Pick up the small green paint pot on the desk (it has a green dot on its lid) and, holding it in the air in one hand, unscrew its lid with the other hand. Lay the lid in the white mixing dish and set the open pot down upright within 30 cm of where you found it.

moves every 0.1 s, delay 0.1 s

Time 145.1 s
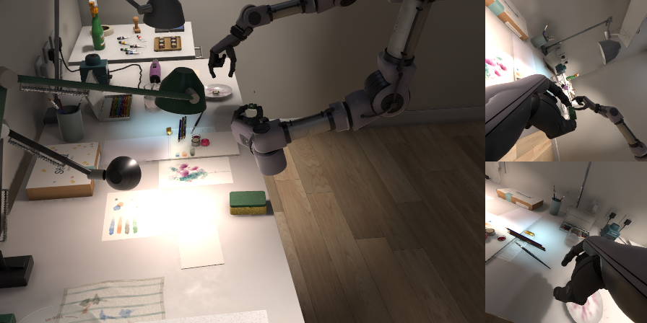C531 R486681701500597474400499494027t515518624i523575626m505543574r489540566l473537559e587612712 L510669603530483594593482467011t516471624i522435625m505455563r488457556l472460551e589633553

R512479456495483501500
R511479455495483502500
R512480454495482502500
R513483454495482502500
R512483454495482502500
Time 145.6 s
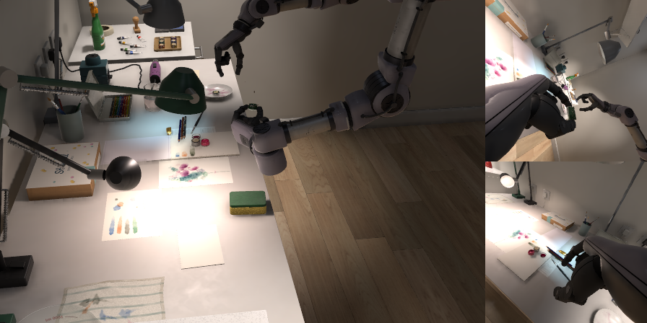C531 R493669677506595468407494463027t515518624i523575626m505543574r489540566l473537559e591611713 L510669603530483594593482467011t514471624i522435625m505455563r488457556l472460551e589633553

R512484453496482502500
R511485452496482502500
R511486452495482502500
R511487452495483502500
R512488452496484501500
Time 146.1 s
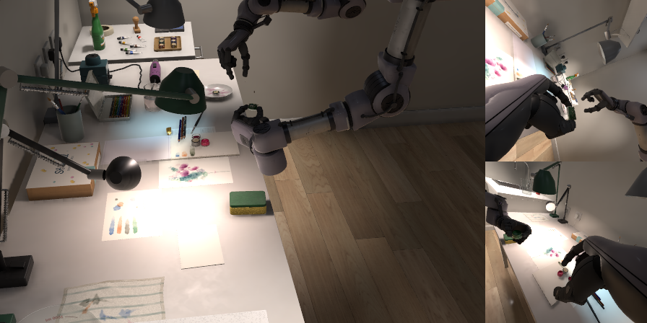C531 R500661651513593464424486436027t515518624i523575626m505543574r489540566l473537559e590619703 L510669603530483594593482467011t514471624i522435625m505455563r488457556l472460551e589633553

R512489451496484501500
R511491452496485502500
R512493451497486501500
R512495452498487501500
R510499452497489501500
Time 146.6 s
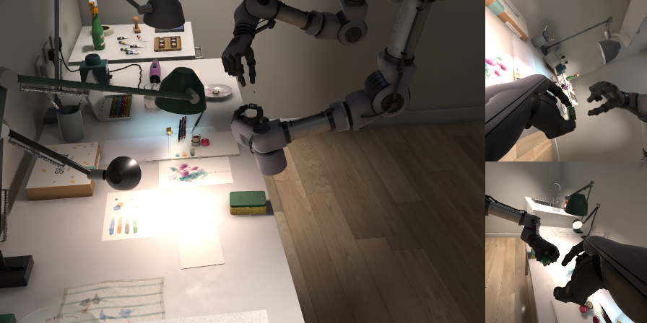C531 R507656625521591464445480419027t515518624i523575626m505543574r489540566l473537559e587632675 L510669603530482594593482467011t514471624i522435625m505455563r488457556l472460551e589633553

R508504458498491501500
R506509468499494500500
R503513479
R500514489500500500500
R499514495
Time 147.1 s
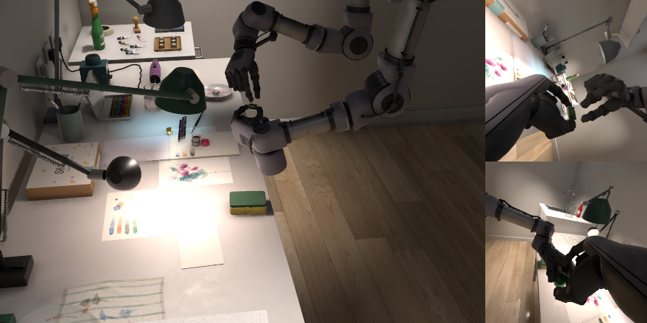C531 R510660607524590464455477414027t515518624i523575626m505543574r489540566l473537559e586634646 L510669603530483594593482467011t514471624i522435625m505455563r488457556l472460551e589633553

R499511497
R499508498
R499505499
hold
hold
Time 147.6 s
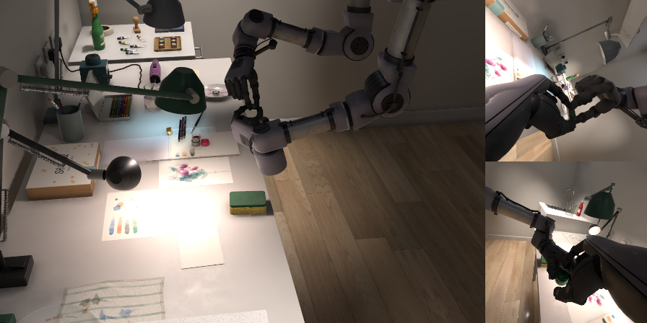C531 R510665605524590464455477414027t515518624i523575626m505543574r489540566l473537559e586634644 L510669603530483594593482467011t514471624i522435625m505455563r488457556l472460551e589633553

hold
Rt500503500i500495500
Rt500505500i500494500
R499500500i500494500
Rt500504500i500494500
Rt500504500i500494500
Rt499504500i499494500
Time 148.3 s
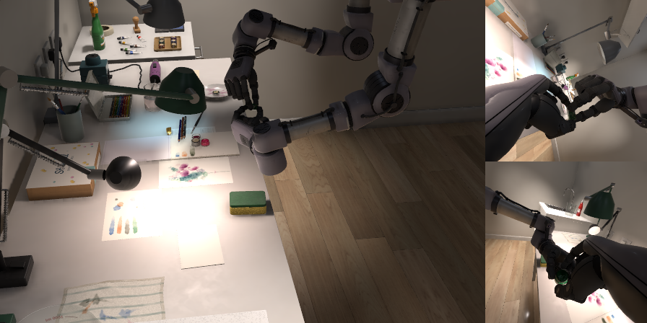C531 R509665605524590464455477414018t515522624i522568626m505543574r489540566l473537559e586634644 L510669603530483594593482467011t514471624i522435625m505455563r488457556l472460551e589633553

Rt499504500i499493500
Rt500505500i500498500
Rt501503499i500495498
Rt501508498i499491497m500500498r500500498l500500498
Rt501511497i499487495m500500497r500500497
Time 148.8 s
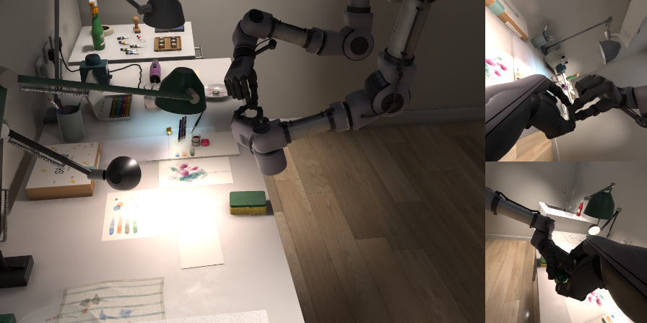C531 R509665605524590464455477414013t515526625i522564626m505543574r489540566l473537559e586634644 L510669603530483594593482467011t514471624i522435625m505455563r488457556l472460551e589633553

Rt501509498i499489497m500500497l500500497
Rt501506499i500493498m500500497r500500497
Rm500500497r500500497l500500498 L500499500
Rm500500497l500501498
hold
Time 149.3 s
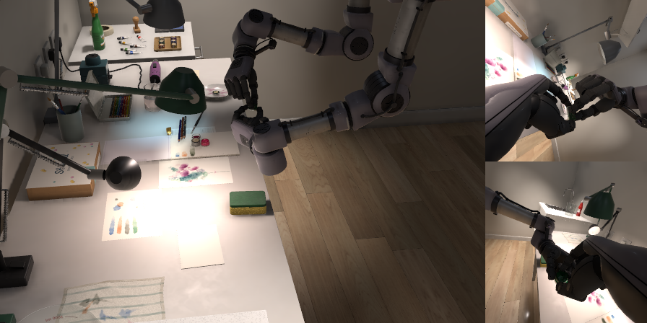C531 R509665605524590464455477414011t515527624i522562626m505543570r489540561l473537556e586634644 L510669603530483594593482467011t514471624i522435625m505455563r488457556l472460551e589633553

Rm500501498r500501499
Lt502491498i499508498
Lt500501500i500501500
Li500499500
hold
Lt501501500i500500499
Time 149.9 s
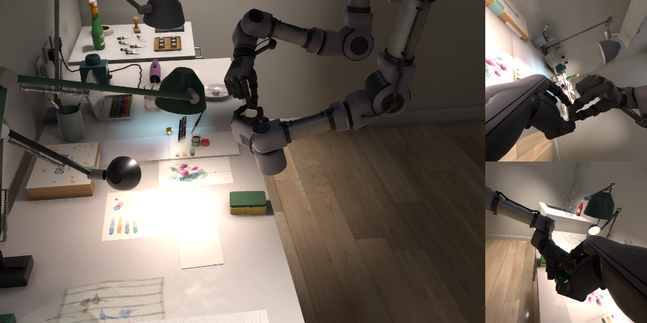C531 R509665605524590464455477414012t515526624i522562626m505544567r488541560l473538555e586634644 L510669603530483594593482467013t513472624i522433626m505455563r488457556l472460551e589633553

Li500499500
Lt501505500i501495500m500500501
Lt501509500i501492500m500501505r500502504l500501504
Lt501507500i501494500m500500506r500501505l501503505
Li500498500m500500506r500501505l501502506
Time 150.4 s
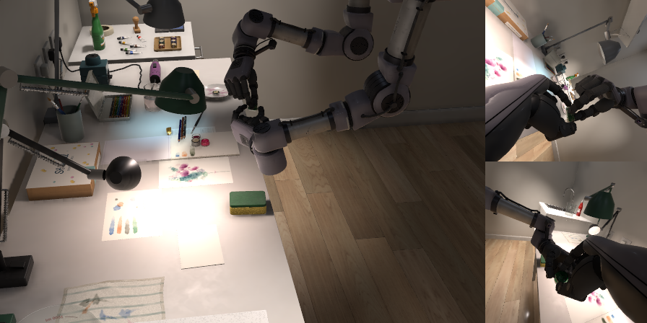C531 R509665605524590464455477414012t515527624i522562626m505544567r488541560l473538555e586634644 L510669603530483594593482467018t514476624i523430625m505455564r488457556l472460551e589633553

Lm500500506r500501506l500501504
Lm500501505l500500503
R501498502 L499501496r500501504l500500502
R502495506 L497502490r500501502
R501496513 L494503483l500500501
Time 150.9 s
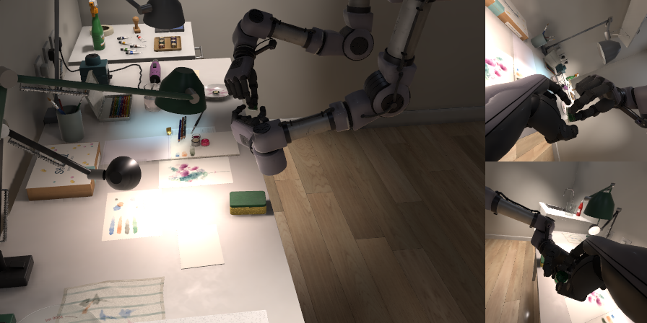C531 R510665606524590464455477414012t515527624i522562626m505544567r488541560l473538555e586634644 L510669603530483594593482467025t515481624i523426625m505457574r489459565l473462559e589634552

R498499521501501500500 L492504478
R489508524503504499500 L492504478
R478519523505507497500t501509498i499491498l500500499 L493504479
R471529519506509496500t501510497i499490497m500500499r500501499l500501499 L494503482
R469533514507511496500t501512497i499489497m500500498r500501498l500501498 L495502486
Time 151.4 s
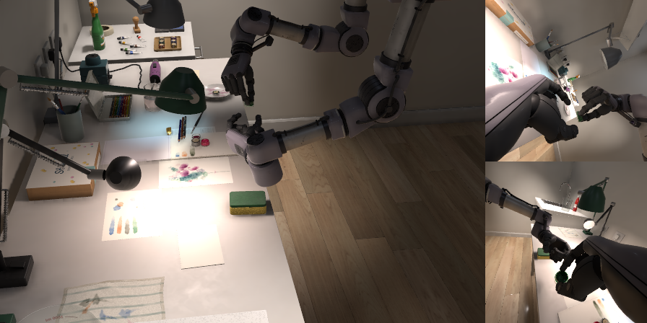C531 R505668616524591466450482415011t515527624i522561626m505544567r488541560l473538554e584634656 L507671592530483594593482467025t515481624i523426625m505457574r489460566l473462559e584633544

R471536510508512496500t502513497i499488496m500500497 L498502491
R472539506509512496500r500501498l500501498
R475541504509511497500 L499500500
R479541503508510497500
R485538503506508498500m500501499r500500499l500500499
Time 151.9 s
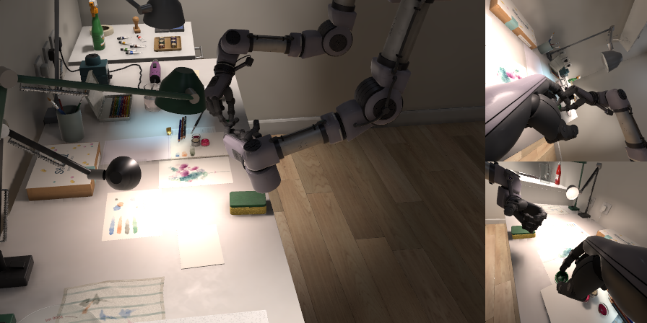C531 R489688622526593474432498426010t514528624i522561626m505544564r488543557l472540552e571633653 L505671588530483594593482467025t515481624i523426625m505457574r489460566l473462559e582633541

R490533501504505499500
R494526500
R497519500
R499514500
R499510500t503510498i499489497
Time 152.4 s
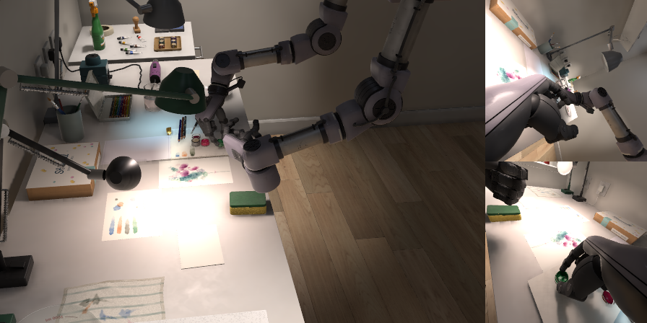C531 R484703623526594477427504432011t514528624i522561626m505545563r488542556l472540551e563631651 L505671588530483594593482467025t515481624i523426625m505457574r489460566l473462559e581633541

R500506499t503507499i499493498
Rt503506499i500494498m500499501r500500501l500500501
R501501500m500499502r500499502l500499502
Rt501507499m500499503
Rr500499502l500499502
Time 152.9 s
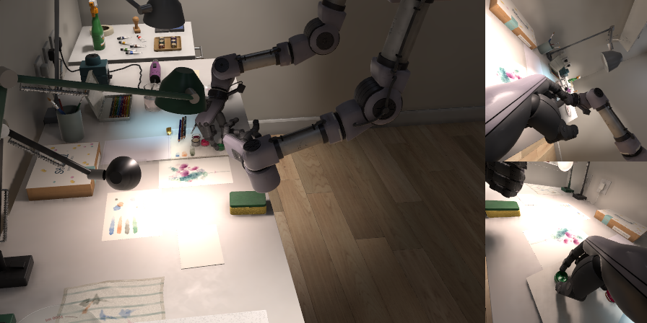C531 R484707623526594477427504432011t515527625i522561626m505544564r488542557l472540552e562631651 L505671588530483594593482467025t515481624i523426625m505457574r489460566l473462559e581633541

hold
Rt501503499i500497499
Rt501500500i500499500m500500499r500500499l500500499
Rt500499500i500501500
Rt500499500
Rt500499500i500501500
Rt500498500i500501500
Rt500495500i500505500
Rt500492499i501511499m500500504r500499504l500499503
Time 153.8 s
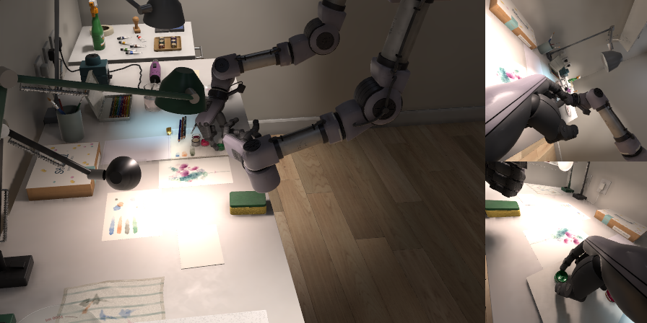C531 R484707623526594478427504432015t515524625i522564626m505544565r488541558l473539552e562631651 L505671588530483594593482467025t515481624i523426625m505457574r489460566l473462559e581633541

Rt500492499i501512499m500500506r500499506l500499505
Rt500496500i501507500m500500506
Rt499500500m500500505r500500504l500500504
Rt500502500r500500503
R500493500m500500502
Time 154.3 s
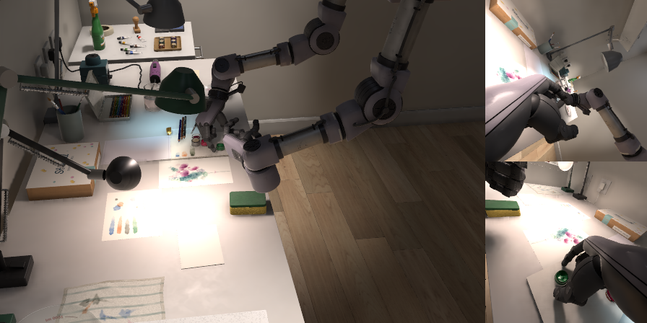C531 R484707623526594478427504432027t515517624i523575626m505544573r489540564l473538558e562631651 L505671588530483594593482467025t515481624i523426625m505457574r489460566l473462559e581633541

R501482501m500500501
R506471505
R513463509
R519462514
R525463518
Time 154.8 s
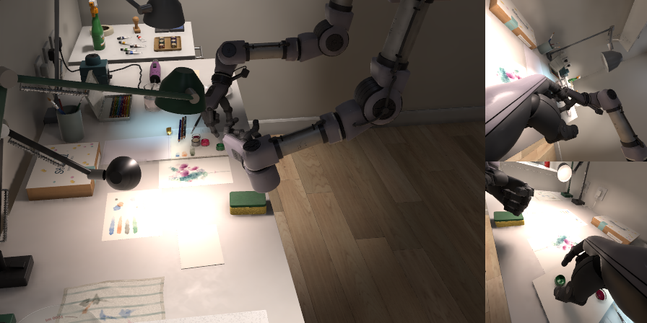C531 R488694625525594478427504432026t515518624i523575626m505544574r489540566l473538559e570633652 L505671588530483594593482467025t515481624i523426625m505457574r489460566l473462559e581633541

R528466521
R527475520
R519484514
R509493507
hold
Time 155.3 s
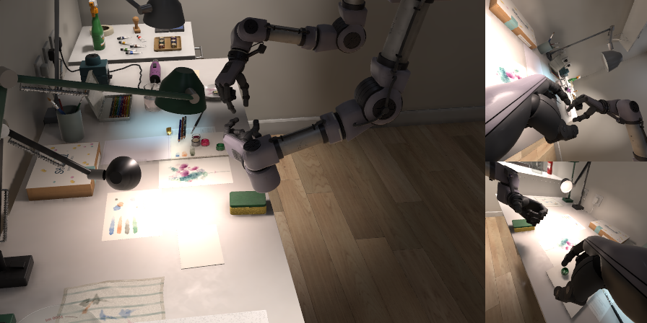C531 R500680635525594478427504432026t515518624i523575626m505544574r489540566l473538559e584634663 L505671588530483594593482467025t515481624i523426625m505457574r489460566l473462559e581633541

hold
R500500500
hold
hold
hold
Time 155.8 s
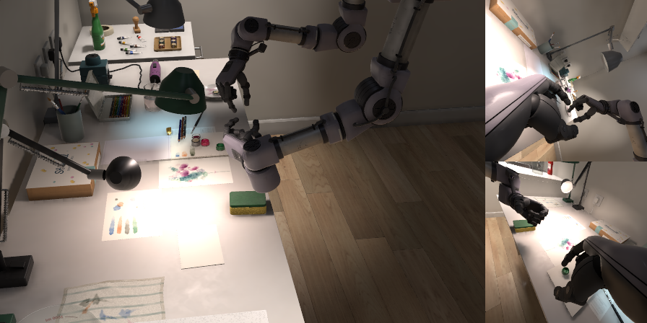C531 R500680635526594478427504432026t515518624i523575626m505544574r489540566l473538559e585634664 L505671588530483594593482467025t515481624i523426625m505457574r489460566l473462559e581633541

hold
hold
hold
hold
hold
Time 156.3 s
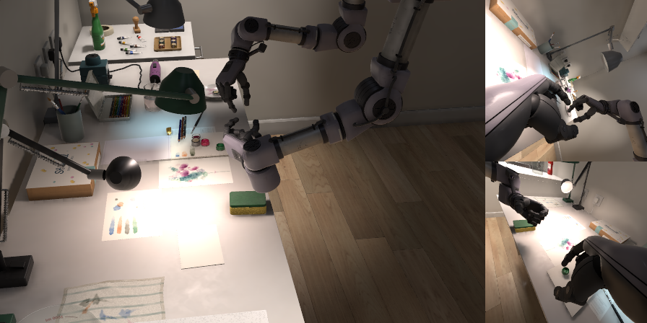C531 R500680635526594478427504432026t515518624i523575626m505544574r489540566l473538559e585634664 L505671588530483594593482467025t515481624i523426625m505457574r489460566l473462559e581633541

done
